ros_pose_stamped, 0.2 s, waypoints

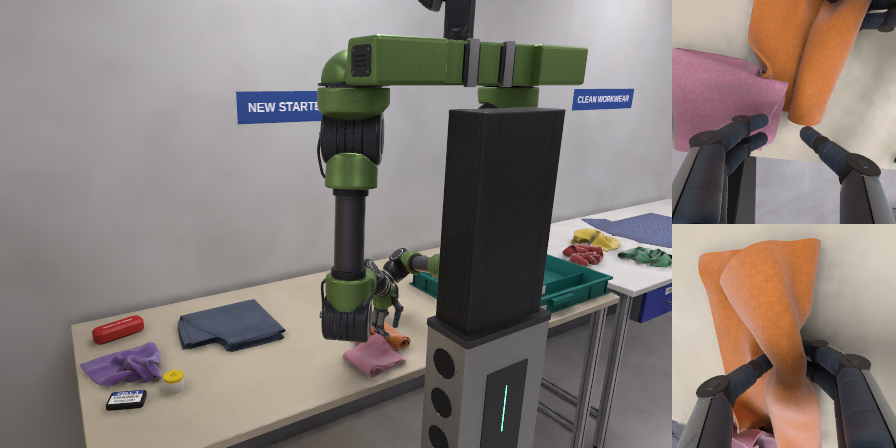R 487 -121 24, 0 29 -96, 1 -96 -29, 14, tips 0 -15 144, 12 16 145, -12 15 145. L 320 -75 91, 4 -20 -98, 20 -96 21, 34, tips 0 26 146, 12 -25 147, -12 -25 147. Base. Camera -757 761 815, 82 -49 -28, -51 -86 0
right_pose: {position: {x: 0.4870, y: -0.1205, z: 0.0241}, orientation: {x: -0.989, y: -0.003, z: 0.002, w: 0.145}}
right_gripper: {position: 0.0139}
right_thumb: {thumb_x: 0.0000, thumb_y: -0.0152, thumb_z: 0.1435}
right_index: {index_x: 0.0115, index_y: 0.0163, index_z: 0.1449}
right_middle: {middle_x: -0.0115, middle_y: 0.0153, middle_z: 0.1447}
left_pose: {position: {x: 0.3201, y: -0.0746, z: 0.0911}, orientation: {x: 0.989, y: 0.101, z: 0.012, w: 0.104}}
left_gripper: {position: 0.0342}
left_thumb: {thumb_x: 0.0000, thumb_y: 0.0262, thumb_z: 0.1458}
left_index: {index_x: 0.0115, index_y: -0.0251, index_z: 0.1468}
left_middle: {middle_x: -0.0115, middle_y: -0.0250, middle_z: 0.1466}
base: {forward: 0.0000, left: 0.0000, turn_left: 0.000}

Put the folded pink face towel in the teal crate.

right_pose: {position: {x: 0.4869, y: -0.1203, z: 0.0241}, orientation: {x: -0.989, y: -0.003, z: 0.002, w: 0.145}}
right_gripper: {position: 0.0000}
right_thumb: {thumb_x: 0.0000, thumb_y: -0.0068, thumb_z: 0.1404}
right_index: {index_x: 0.0115, index_y: 0.0098, index_z: 0.1430}
right_middle: {middle_x: -0.0115, middle_y: 0.0099, middle_z: 0.1433}
left_pose: {position: {x: 0.3137, y: -0.0373, z: 0.0835}, orientation: {x: 0.992, y: 0.080, z: 0.008, w: 0.093}}
left_gripper: {position: 0.0399}
left_thumb: {thumb_x: 0.0000, thumb_y: 0.0287, thumb_z: 0.1458}
left_index: {index_x: 0.0115, index_y: -0.0277, index_z: 0.1468}
left_middle: {middle_x: -0.0115, middle_y: -0.0282, middle_z: 0.1466}
base: {forward: -0.0001, left: 0.0002, turn_left: 0.000}
